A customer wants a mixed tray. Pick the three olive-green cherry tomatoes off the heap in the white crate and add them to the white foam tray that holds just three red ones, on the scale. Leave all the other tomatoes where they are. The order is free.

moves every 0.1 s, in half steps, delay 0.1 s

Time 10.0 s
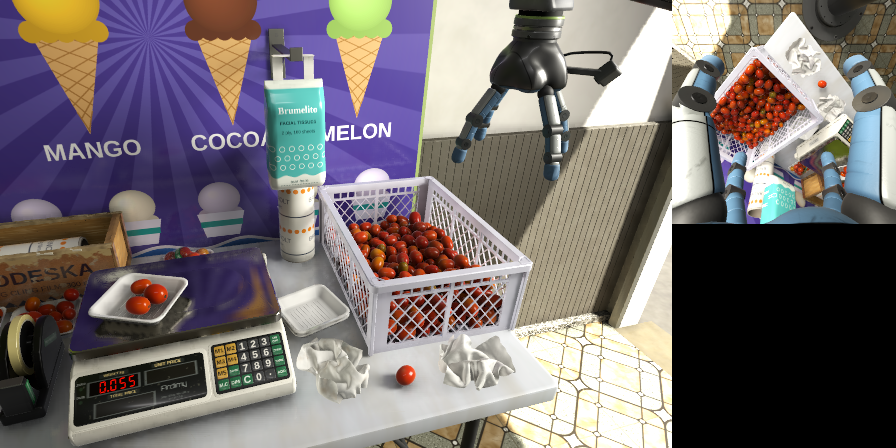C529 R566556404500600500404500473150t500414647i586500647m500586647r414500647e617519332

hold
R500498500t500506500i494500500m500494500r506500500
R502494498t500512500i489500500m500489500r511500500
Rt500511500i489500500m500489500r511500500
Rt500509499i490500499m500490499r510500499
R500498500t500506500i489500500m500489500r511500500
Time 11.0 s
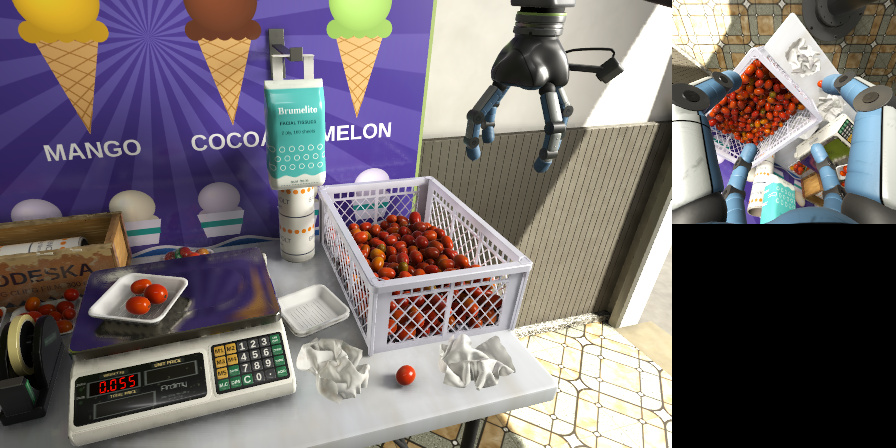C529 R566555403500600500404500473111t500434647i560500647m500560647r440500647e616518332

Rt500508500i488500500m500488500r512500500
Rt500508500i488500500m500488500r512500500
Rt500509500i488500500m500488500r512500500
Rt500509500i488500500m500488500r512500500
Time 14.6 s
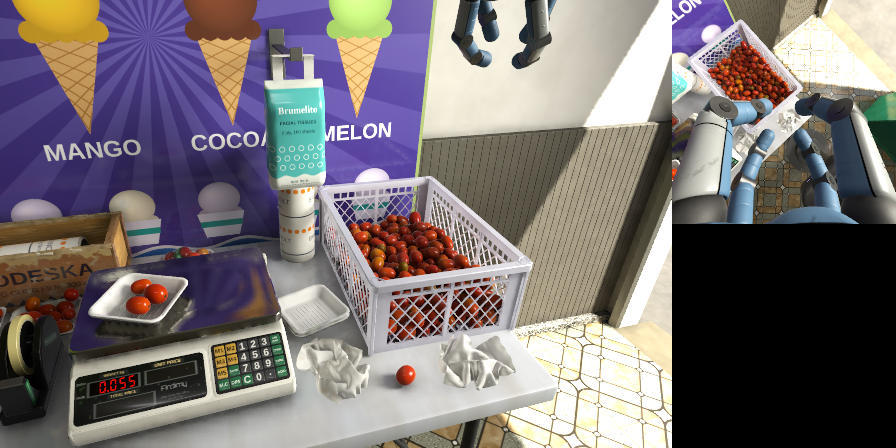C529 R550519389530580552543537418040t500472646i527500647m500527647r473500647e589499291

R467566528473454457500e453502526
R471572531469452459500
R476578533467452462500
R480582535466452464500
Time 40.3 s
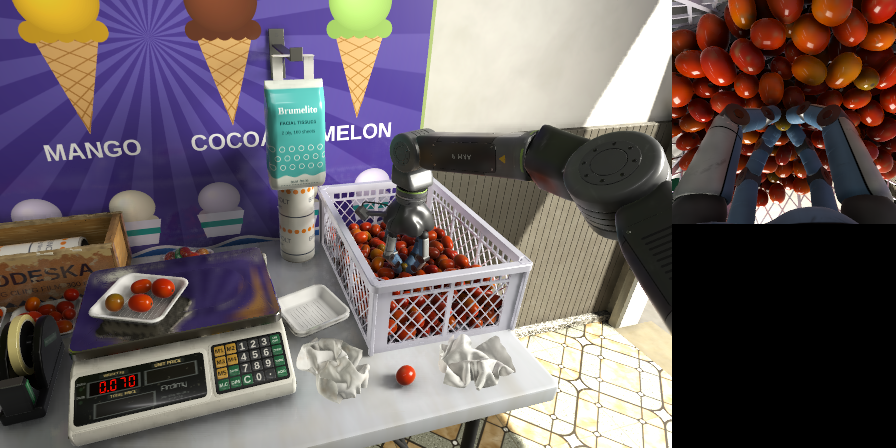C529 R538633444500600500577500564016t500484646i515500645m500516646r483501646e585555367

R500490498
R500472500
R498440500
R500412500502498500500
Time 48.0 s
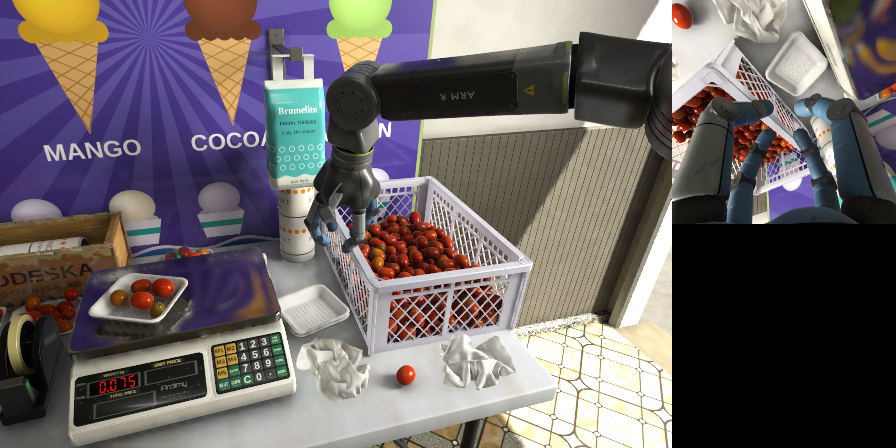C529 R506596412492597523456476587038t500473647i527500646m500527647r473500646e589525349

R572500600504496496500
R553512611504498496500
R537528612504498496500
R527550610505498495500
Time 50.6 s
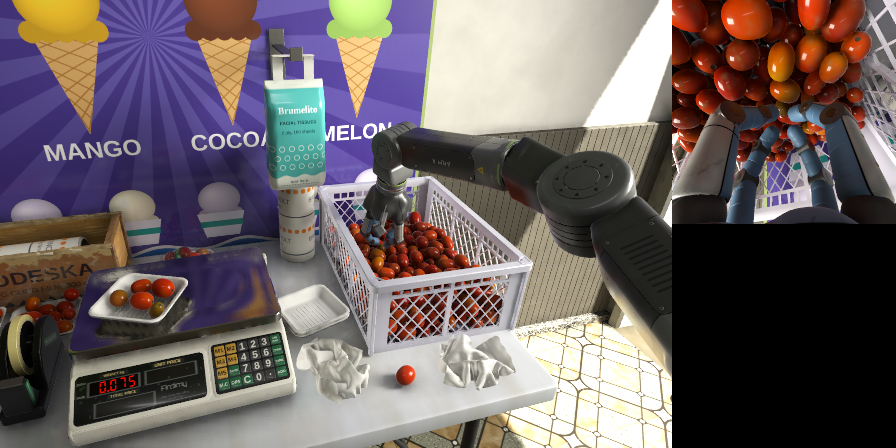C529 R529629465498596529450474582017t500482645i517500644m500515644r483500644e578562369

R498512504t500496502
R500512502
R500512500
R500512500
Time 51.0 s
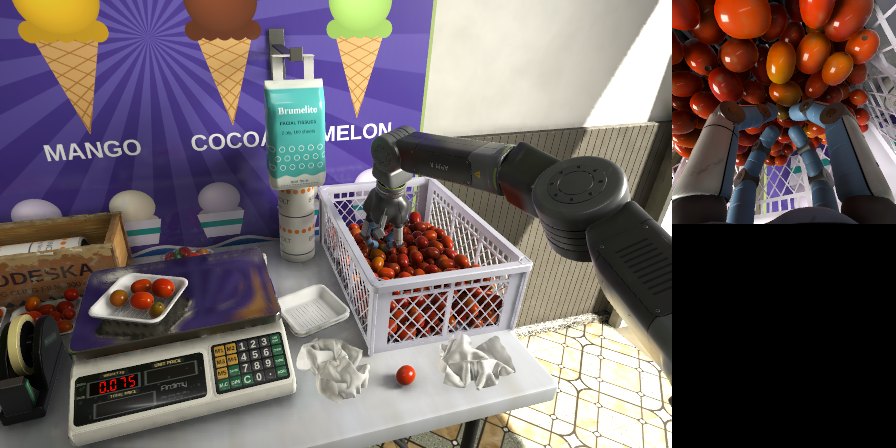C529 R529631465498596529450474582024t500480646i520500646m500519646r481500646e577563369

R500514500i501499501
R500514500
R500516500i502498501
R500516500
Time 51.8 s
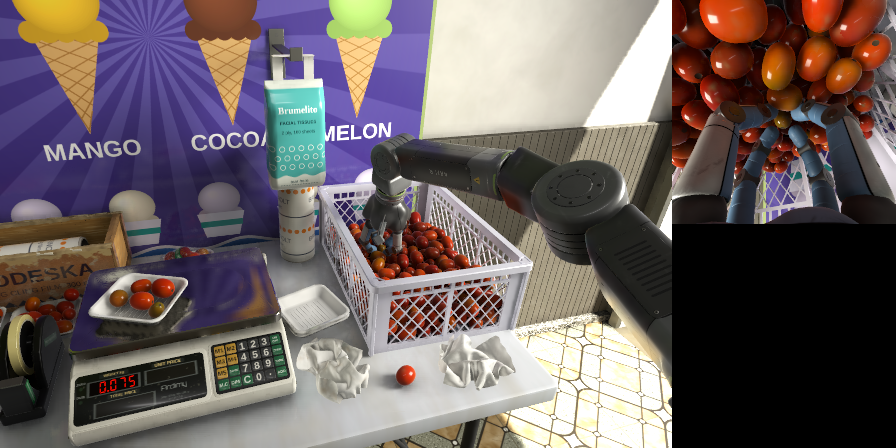C529 R528635466498595530450473582022t500480646i520502646m501518645r480501646e577564369

Rm498505503r499499501
Ri502495501
Rt500505500i495498500m499498501r504499500
Rm499496500r505499500
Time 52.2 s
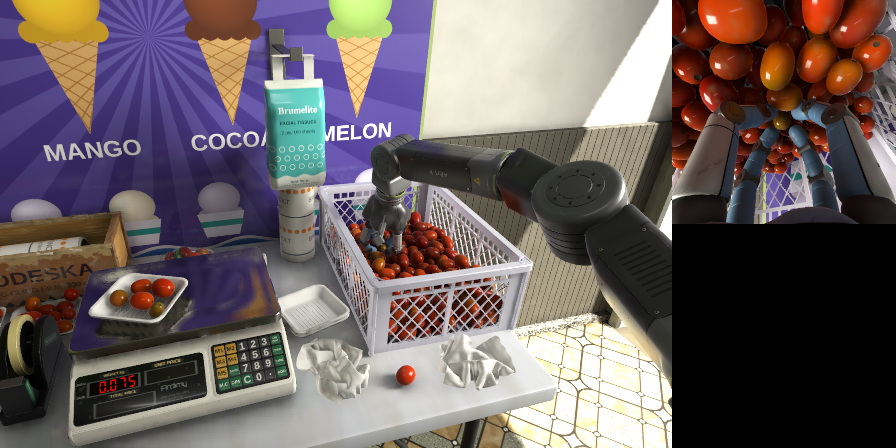C529 R528635466498595530450473582024t500480646i521501647m501519646r480501647e577565369

Rt500505500i494499500m499496500r506499500
Rt500501500i494498500r499499500
Ri493498499m499501500
Rt500502500i497498499m499499500r503499499
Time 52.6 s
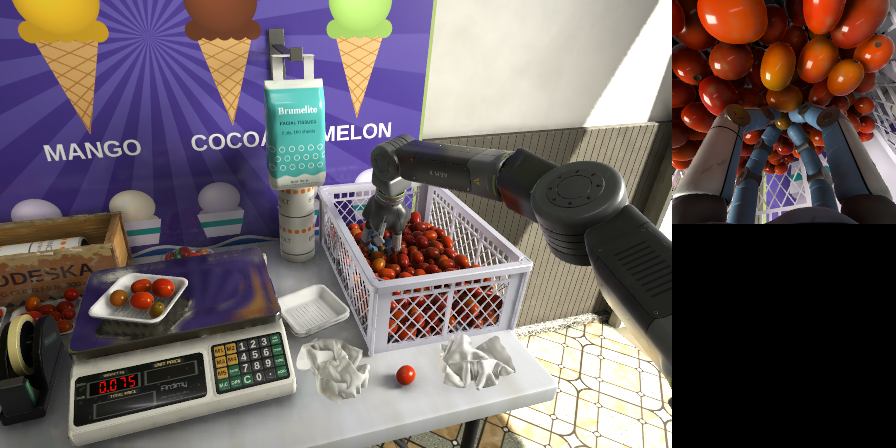C529 R529635466498596530450473582016t500484647i516502648m501516647r482501647e577565369

Rt500505498i494498497m499494498r510499497
Rt500507497i492498495m499492496r512499495
Rm499492496
hold
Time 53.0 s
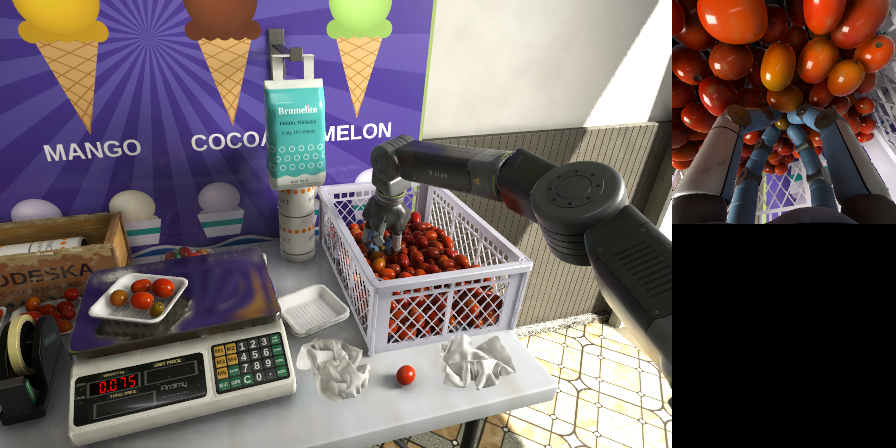C529 R529635466498596530450473582014t500485647i514502647m501515646r483501647e577565369

Rr509499496
Ri494498497
hold
hold
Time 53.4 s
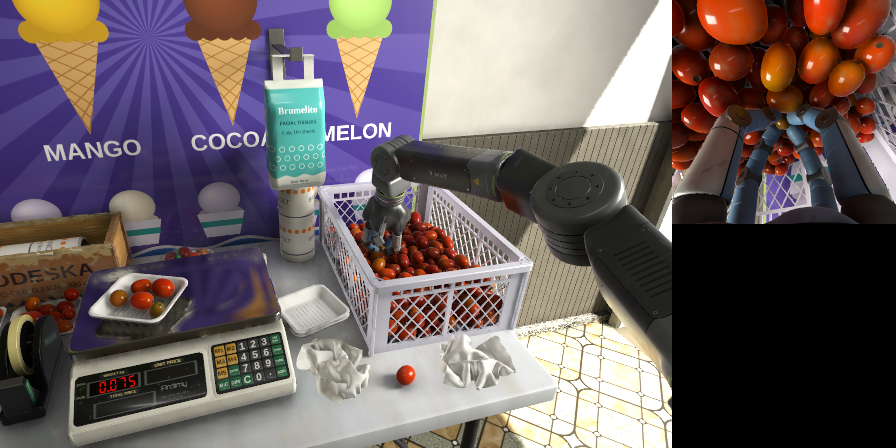C529 R529635466498596529450474582014t500485647i514502646m501515646r484501647e577565369

R500494500
R502484502
R502468504
R500454502
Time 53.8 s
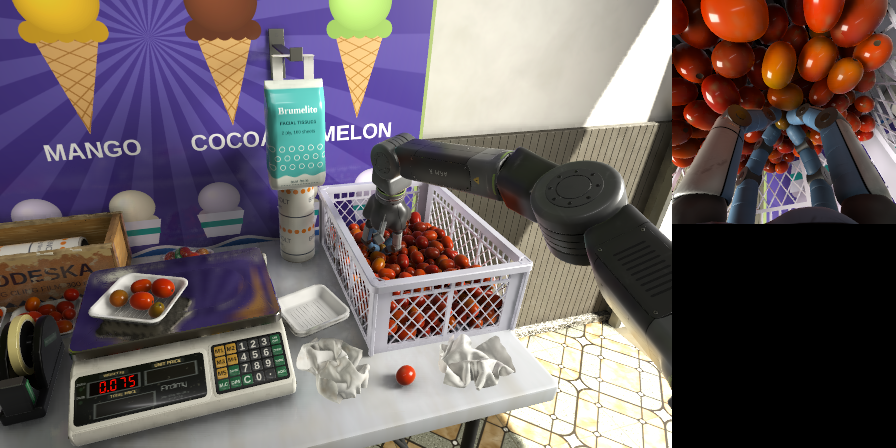C529 R529634466498596529450474582014t500485647i514502646m501515646r484500647e577565369

R497430490e509472495
R493408475500502502500
R487392453499504506500
R480394436497506508500
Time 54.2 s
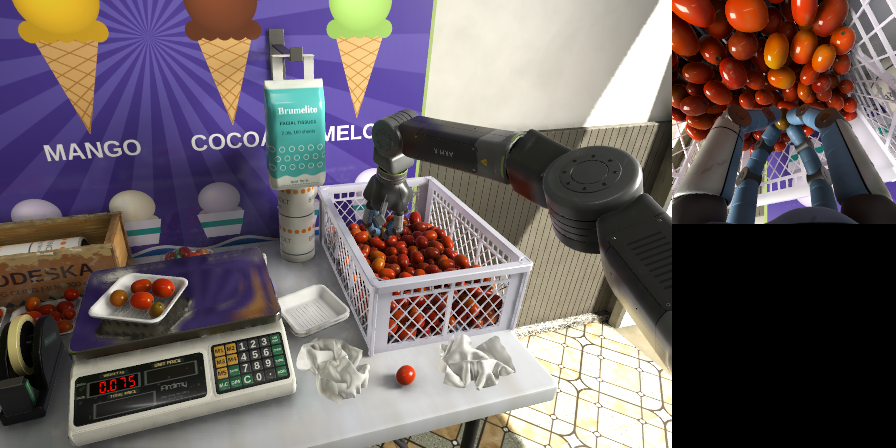C529 R528620463497596529451473583014t500485647i514502646m501515646r484500647e579560368

R477398420495506509500
R474406412495506509500i495498498m498493497r509500496
R469418403495506511500
R466434395495506511500
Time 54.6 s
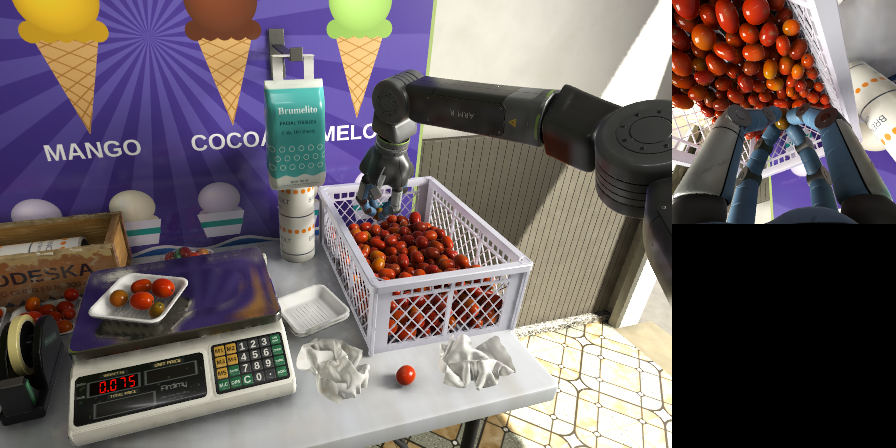C529 R523602449493596528455472585014t500485647i514502646m501515646r484500647e587545363

R461452386495508511500
R452468385493508511500
R437482391493506511500
R418488403495506509500
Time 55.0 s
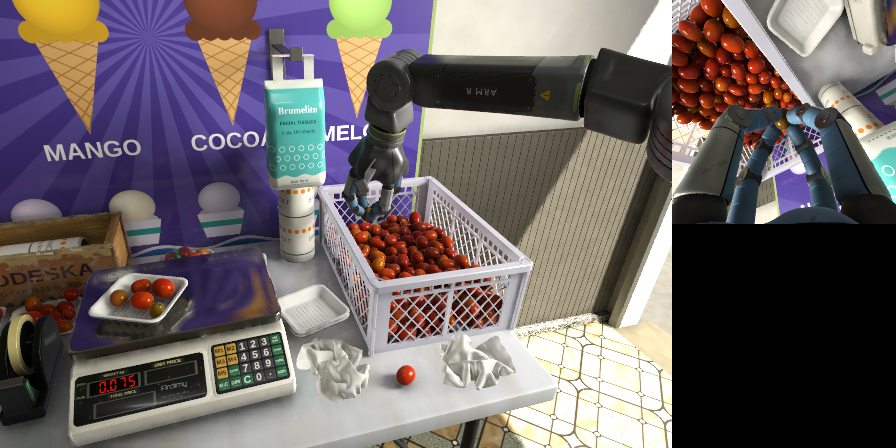C529 R515594428488596526461472588014t500485647i514501646m501515646r484501647e594533355

R402492417495506509500
R389492428495506511500
R384494439495506511500
R381494445495506511500
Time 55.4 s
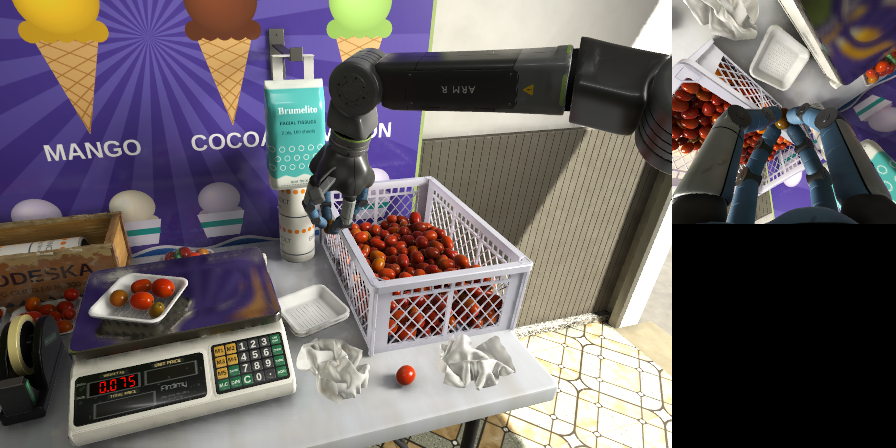C529 R497592413483596524467472590014t500485647i514501646m501515646r484501647e589529353

R380494452495508511500i495499498
R380496454495508511500
R378496452495506511500
R378496452497506510500
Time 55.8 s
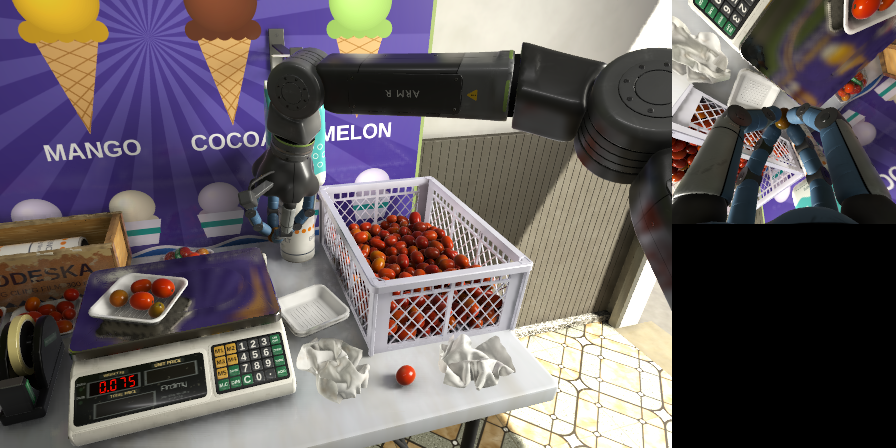C529 R475591404478595522473473592014t500485647i514502647m501515646r484501647e575531354

R378496454497506510500
R378494454497506510500
R380496456497506510500
R386494457497506510500
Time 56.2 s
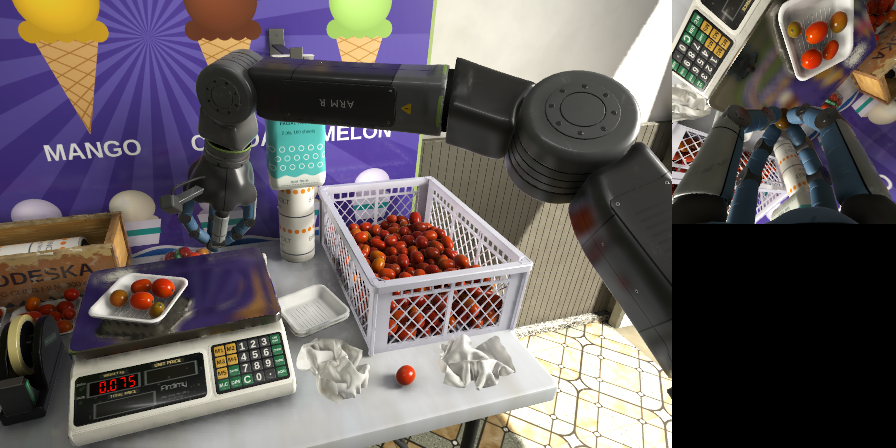C529 R452590395473594520478474594014t500485647i514502647m501515646r484501647e557536353

R405496463497506508500
R430498472
R462498484
R483498496500500502500
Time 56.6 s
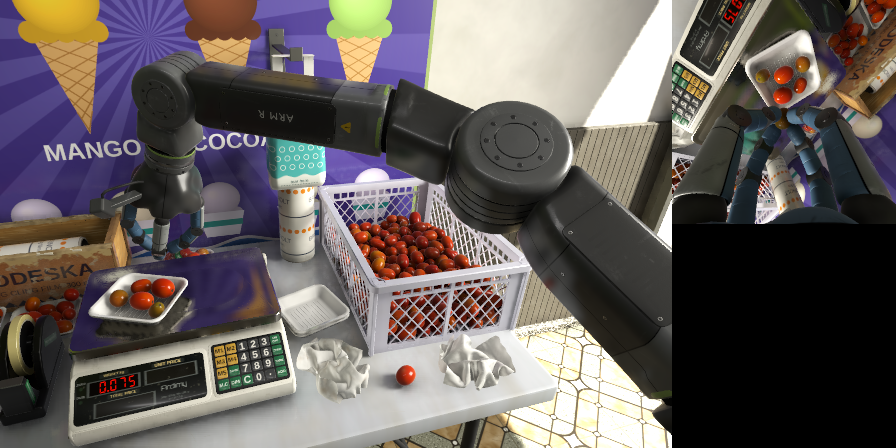C529 R436589389470593519482475595014t500485647i514502647m501515646r484501647e542543348

Rt499506497i496500498m497492496
R500502500500500502500
hold
hold
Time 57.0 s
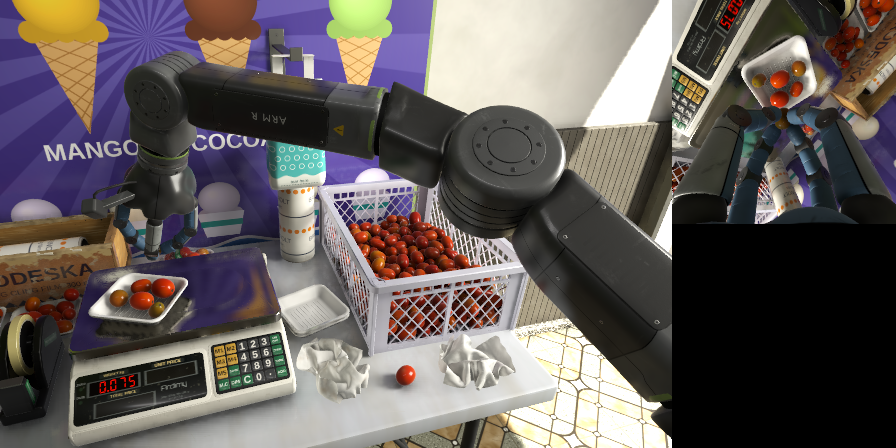C529 R435589389469593519482474595014t500485647i514502647m501515646r483501647e540543347

Rt500505497i497499499m498493497r508499497
R500500500500502500500t500504498m497495498r507500497
R494504501496508502500r508500497
R488510497491516505500i497499499
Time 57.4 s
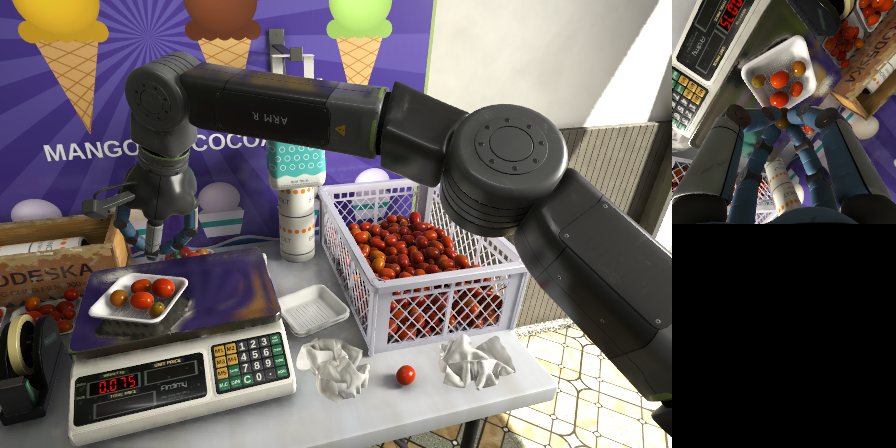C529 R435589389469593520483474595014t500485647i514502647m500515646r483500647e540543347

R479518496483524508500
R475522495481528510500
R471524495479532510500m499495497
R471524493479532512500
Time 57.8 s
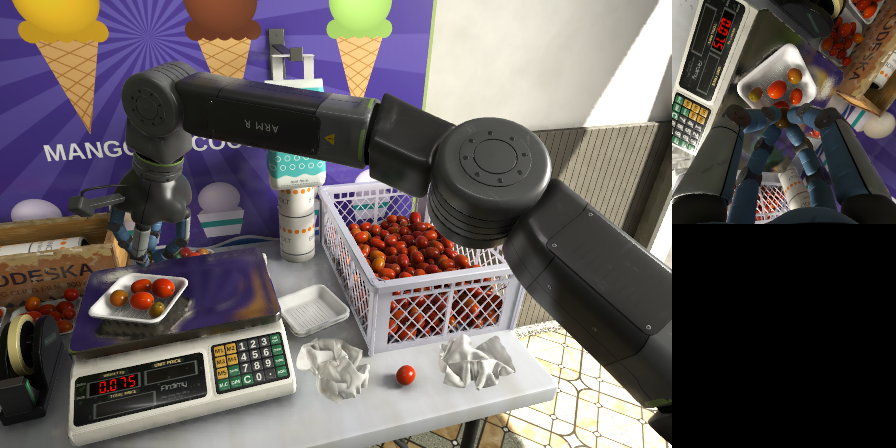C529 R431593388467593515499483599014t500485647i514502647m500514646r484500647e537546347

R471524493477534513500
R473526495477532513500
R473524495477532513500
R473526493479532512500i496500498m500496499
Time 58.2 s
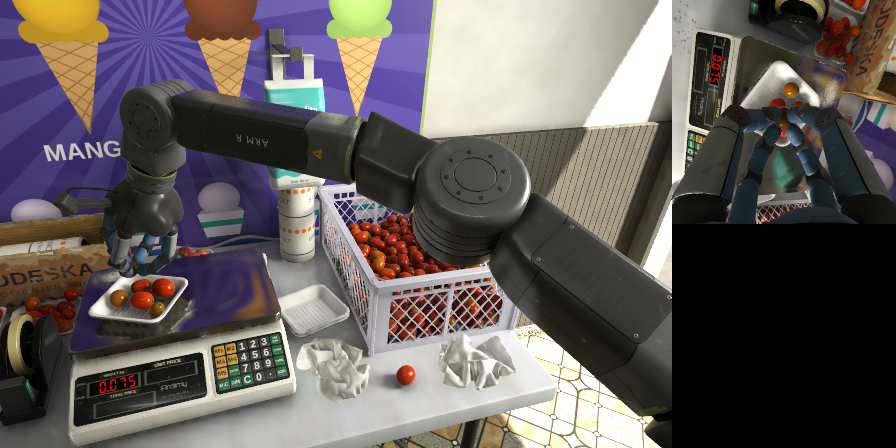C529 R426597387462592509520498598013t500485647i515502647m500514645r484500647e534551346

R475526493479534510500
R475530495479532510500
R475540495485524508500t500502499i495498498m500497499
R475548497491514505500i495498498m500497499r503500499
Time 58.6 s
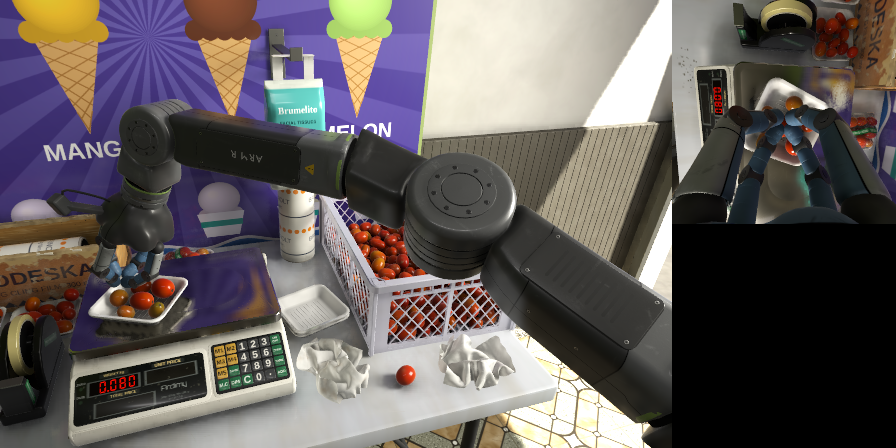C529 R421602386458590506540513591007t500488645i511501645m500511645r490500645e531555346

R481542496t500501502i498499501m500499502r501500502
R490522499i498500502
Rt500503501m500498501r502500501
Rt500505500i495500500m500495500r505500500
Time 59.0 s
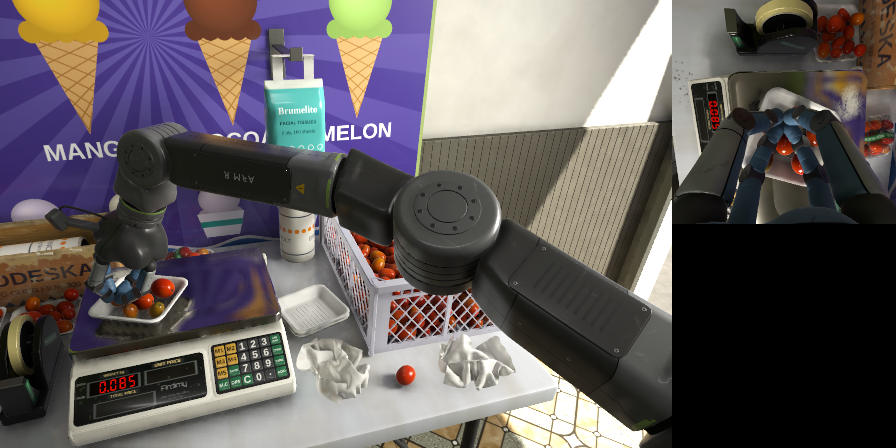C529 R418608385457590505543516589006t500489647i510500647m500511647r490500647e529559345

Rt500502500i499500500m500499500r501500500
R502486500t500494499i507500499m500506499r493500499
R504468500t500488499i513500499m500512499r488500499
R513442494t500484499i517500499m500516499r483500499
R527422487t500482500i519500500m500518500r481500500
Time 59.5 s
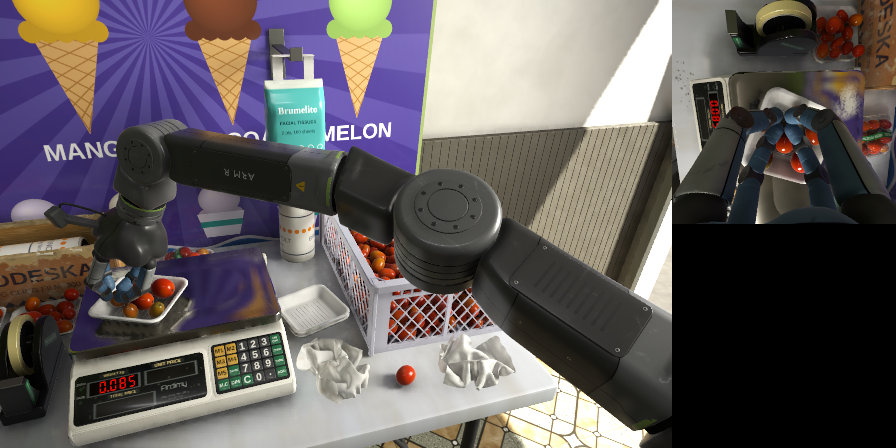C529 R418606385457590505543516589014t500485647i514500647m500515646r486500646e529558345

R548410476t500488500
R562412465
R572418457
R572424457
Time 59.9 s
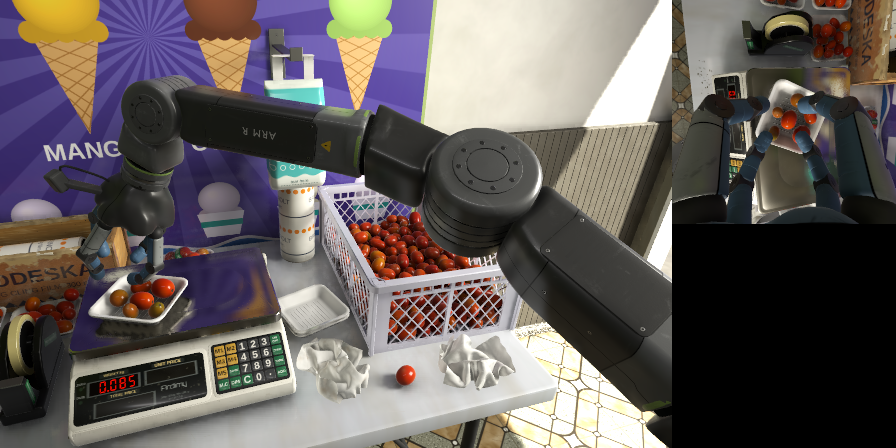C529 R425591381456590505543516589048t500468647i532500647m500531646r468500646e538547348

R562436465
R547450470
R528470483
R513486490
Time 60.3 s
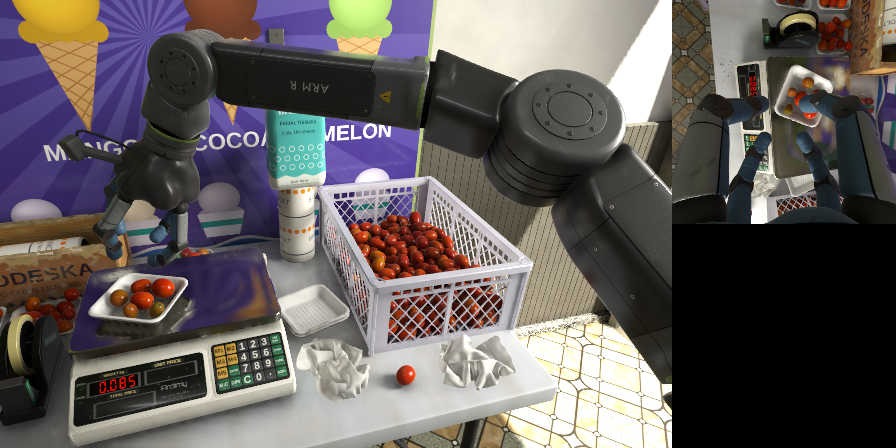C529 R437579374456590505543516589049t500467647i533500647m500533646r467500646e552535349

hold
hold
hold
hold
